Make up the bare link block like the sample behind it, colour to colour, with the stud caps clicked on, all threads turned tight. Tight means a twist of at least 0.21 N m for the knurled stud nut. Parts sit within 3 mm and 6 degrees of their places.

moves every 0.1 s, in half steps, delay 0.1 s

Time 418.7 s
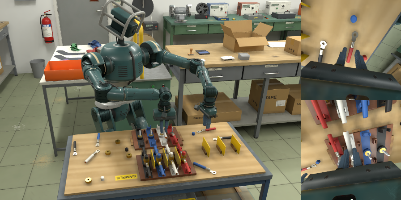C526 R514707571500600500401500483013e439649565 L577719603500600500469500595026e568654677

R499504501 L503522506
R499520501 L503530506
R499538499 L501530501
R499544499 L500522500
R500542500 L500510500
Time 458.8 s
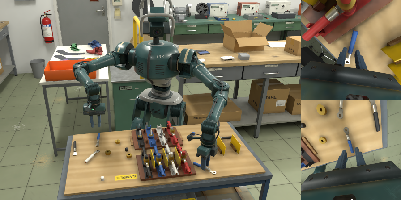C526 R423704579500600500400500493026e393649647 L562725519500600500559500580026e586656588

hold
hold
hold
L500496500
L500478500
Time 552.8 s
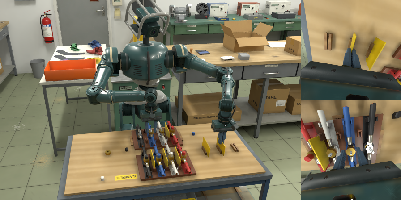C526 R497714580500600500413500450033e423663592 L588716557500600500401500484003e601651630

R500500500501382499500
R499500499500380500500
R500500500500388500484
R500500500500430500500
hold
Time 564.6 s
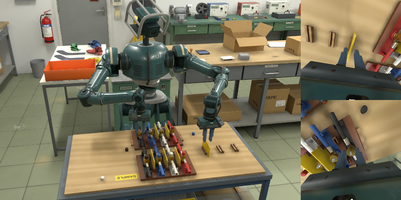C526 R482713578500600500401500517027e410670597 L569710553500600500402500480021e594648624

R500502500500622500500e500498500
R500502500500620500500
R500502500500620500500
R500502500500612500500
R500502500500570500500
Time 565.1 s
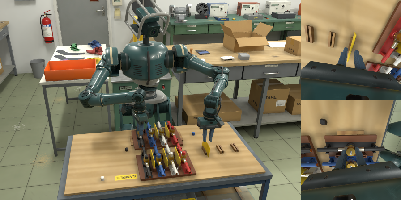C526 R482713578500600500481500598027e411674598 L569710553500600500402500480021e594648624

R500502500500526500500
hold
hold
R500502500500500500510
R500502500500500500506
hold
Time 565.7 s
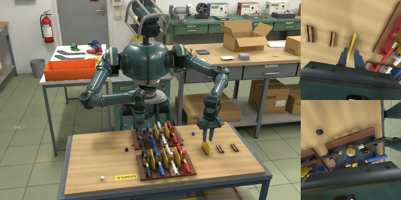C526 R482714578500600500494500600033e412675599 L569710553500600500402500480021e594648624

R500500500
R500500500500472500500
R500500500500426500500
R500500500500392500500
R500500500500382500500
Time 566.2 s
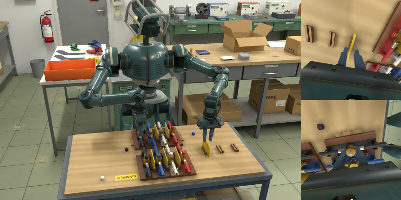C526 R482714578500600500468500595033e411673598 L569710553500600500402500480021e594648624

R499498499500380500500
R499500499500382500500
R500500500500382500500
R500500500500380500500
R500498500501382499500
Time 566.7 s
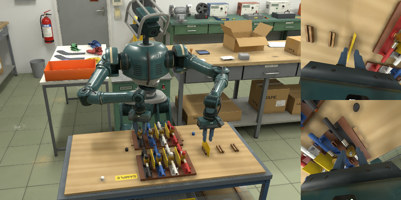C526 R482714578499600500401499514033e410668596 L569710553500600500402500480021e594648624

R500500500501382499500
R500500500500382500500
R500500500500380500500
R500500500500380500500
R500500500500382500500
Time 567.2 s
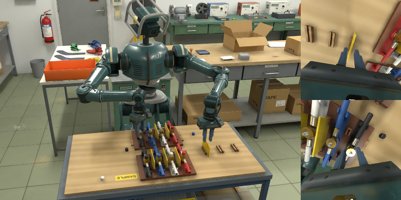C526 R482714578500600500454500411033e409663595 L569710553500600500402500480021e594648624

R500498500500382500500
R500500500501380499500
R500500500501380499500
R500500500500382500500
R500500500500380500500
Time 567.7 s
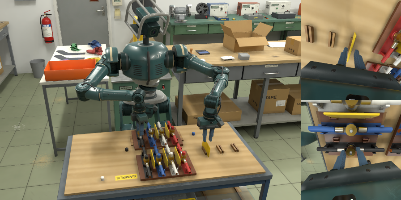C526 R482714578500600500550500413033e409660595 L569710553500600500402500480021e594648624

R500500500500380500500
R500498500500382500500
R500500500500382500500
R500500500501382499500
R500500500501380499500
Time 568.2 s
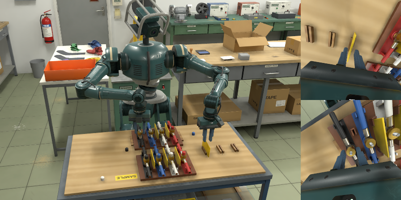C526 R482714578500600500600500506033e409657594 L569710553500600500402500480021e594648624

R500500500500382500500
R500500500500380500500
R500500500500408500484
R500500500500456500500
R500500500500488500500
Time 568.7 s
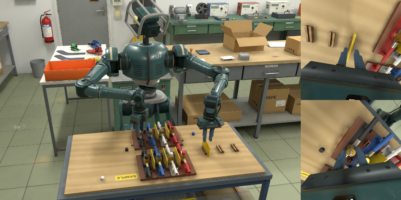C526 R482714578500600501545499589031e409655594 L569710553500600500402500480021e594648624

hold
R500500500500528500500
R500500500500576500500
R500500500500608500500
R500500500499618501500
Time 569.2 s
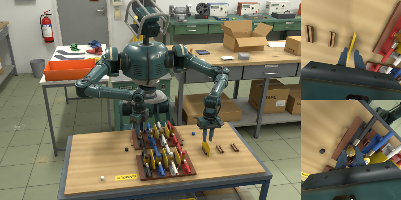C526 R482714578500600501562499578025e409655594 L569710553500600500402500480021e594648624

R500500500499620501500
R500500500500620500500
R500500500500620500500
R500500500500620500500
R500500500500620500500e503504500
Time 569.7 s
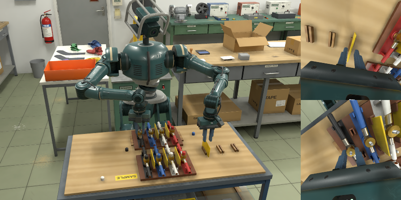C526 R482714578500600500595500467025e409659594 L569710553500600500402500480021e594648624

R500500500500620500500
R500500500500620500500
R500500500499620501500
R500500500499620501500
R500500500500620500500
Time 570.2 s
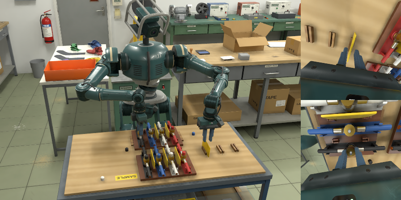C526 R482714578500600499523499403025e409660595 L569710553500600500402500480021e594648624

R500500500500620500500
R500500500500620500500
R500500500500620500500
R500500500500620500500
R500500500500620500500
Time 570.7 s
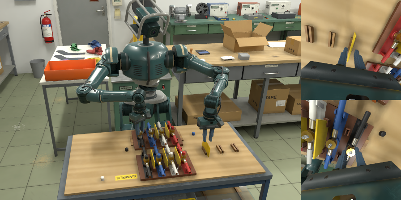C526 R482714578500600500422500437025e409664596 L569710553500600500402500480021e594648624

R500500500500620500500
R500500500500620500500
R500500500500620500500
R500500500500620500500
R500500500501620501500
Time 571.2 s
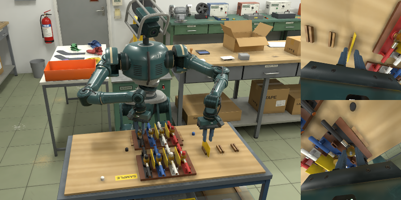C526 R482714578500600500410500543025e410669597 L569710553500600500402500480021e594648624

R500500500501620501500
R500500500499620501500
R500500500499594501500e503510503
R500500500500546500500
hold
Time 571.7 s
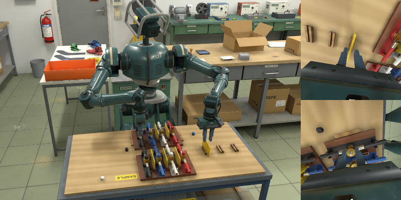C526 R482714578500600500493500600025e411674598 L569710553500600500402500480021e594648624

hold
R500500500500500500510
R500500500500500500508
hold
hold
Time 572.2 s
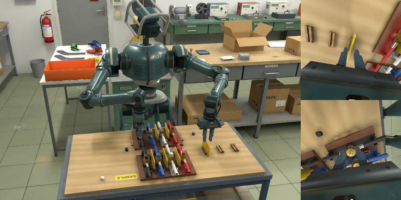C526 R482714578500600500498500600033e411674598 L569710553500600500402500480021e594648624

R501500501500490500500
R500500500500450500500
R500500500500406500500
R499500499500386500500
R500500500500380500500
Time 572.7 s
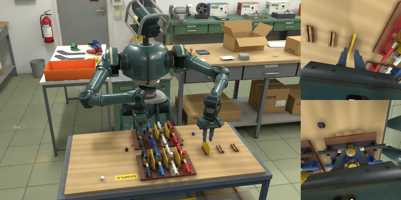C526 R482714578500600500462500593033e411672598 L569710553500600500402500480021e594648624

R500498500500380500500
R500498500501380499500
R500500500500380500500
R500500500500380500500
R500500500500380500500
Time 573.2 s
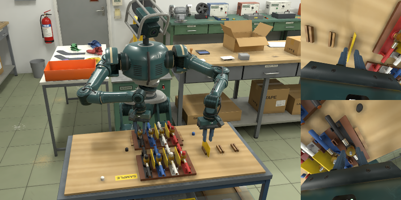C526 R482714578500600500400500506033e410667596 L569710553500600500402500480021e594648624

R500500500500380500500
R500500500500382500500
R500500500500380500500
R500500500501380499500
R500498500501380499500
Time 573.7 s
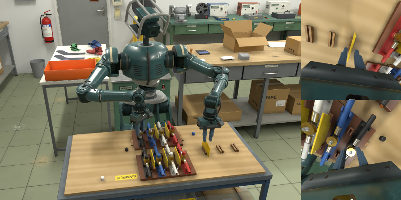C526 R482714578500600499451499413033e409663595 L569710553500600500402500480021e594648624

R500500500500380500500
R500500500500380500500
R500500500500380500500
R500500500500380500500
R500500500500380500500
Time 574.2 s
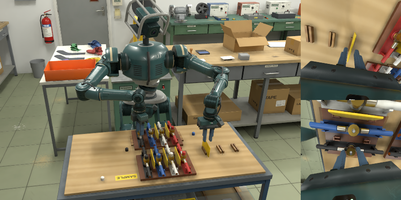C526 R482714578500600500558500418033e408659595 L569710553500600500402500480021e594648624

R501498499500380500500
R500500500500380500500
R500500500500380500500
R500498500500380500500
R500500500501388501484
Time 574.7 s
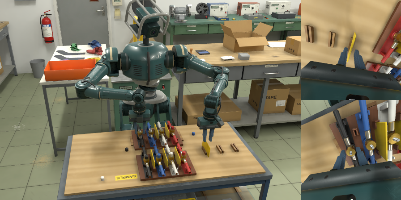C526 R482714578501600500599500517033e408656594 L569710553500600500402500480021e594648624

R500500500501430501500
R500500500500476500500
hold
R500500500500508500500
R500500500500550500500
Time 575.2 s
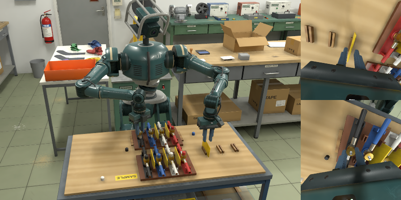C526 R482714578500600500576500565025e409655594 L569710553500600500402500480021e594648624

R500500500500596500500
R500500500500616500500
R500500500500620500500
R500500500500620500500
R500500500500620500500
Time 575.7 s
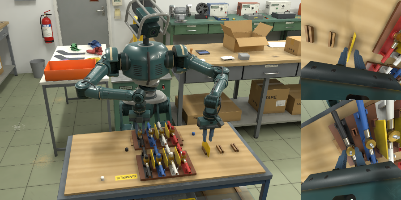C526 R482714578500600500598500478025e409658594 L569710553500600500402500480021e594648624

R500500500499620501500
R500500500499620501500
R500500500500620500500
R500500500500620500500e501506501
R500500500500620500500
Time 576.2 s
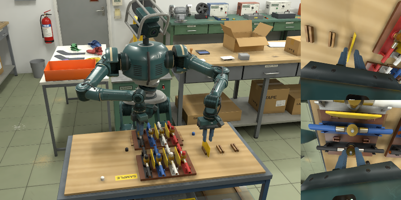C526 R482714578500600500534500406025e409661595 L569710553500600500402500480021e594648624

R500500500500620500500
R500500500499620501500
R500500500499620501500
R500500500500620500500
R500500500500620500500
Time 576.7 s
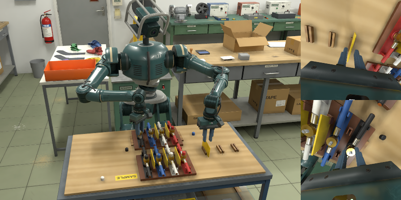C526 R482714578500600500430500429025e409664595 L569710553500600500402500480021e594648624

R500500500499620501500
R500500500499620501500
R500500500500622500500
R500500500500622500500
R500500500500620500500
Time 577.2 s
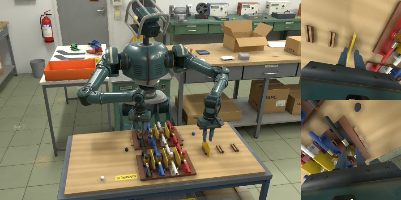C526 R482714578500600500405500532025e410668597 L569710553500600500402500480021e594648624

R500500500500620500500
R500500500500620500500
R500500500500612500500
R500500500501570501490
R500500500501526501500
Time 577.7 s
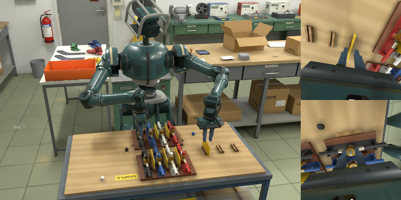C526 R482714578500600500493500600025e412674599 L569710553500600500402500480021e594648624

hold
R500500500500500500500
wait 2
R500500500500498500510
R500500500500500500508
R500500500500500500500
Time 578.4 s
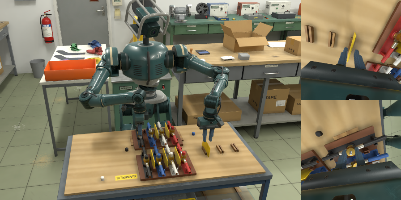C526 R482714578500600500498500600027e412674599 L569710553500600500402500480021e594648624

hold
R500500500500472500500
R500500500500426500500
R500500500500392500500
R500500500500382500500
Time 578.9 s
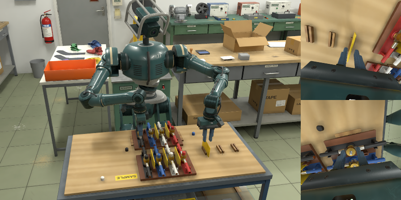C526 R482714578500600500472500596033e411673598 L569710553500600500402500480021e594648624

R500500500500382500500
R499498499500380500500
R500498500501380499500
R500500500501380499500
R500500500500380500500
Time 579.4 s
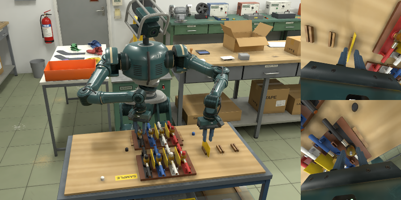C526 R482714578500600500400500506033e410667596 L569710553500600500402500480021e594648624

R500500500500380500500
R500500500500380500500
R499500499500380500500
R500500500500380500500
R500498500501382499500
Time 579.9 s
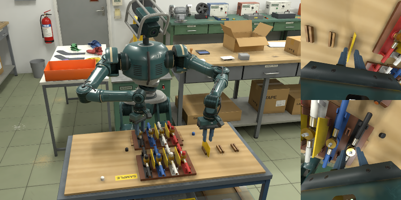C526 R482714578499600499442499418033e409663595 L569710553500600500402500480021e594648624

R500500500501380499500
R500500500500380500500
R500500500500380500500
R500500500500380500500
R500500500501380499500
